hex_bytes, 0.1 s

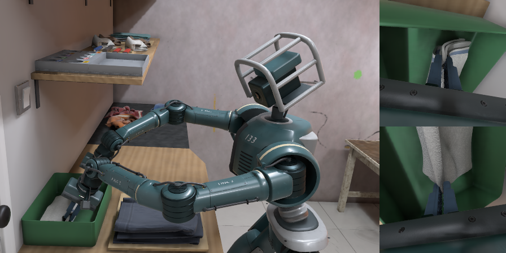R -344 644 1192, -47 88 -3, -88 -47 -4, 6. L -339 644 1000, -47 87 12, -88 -47 -4, 7. Base. Camera 1516, 2 31 95, 100 -6 0

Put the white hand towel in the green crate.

8037C980E877806802F547FB7D48148728057F0F3A800800800
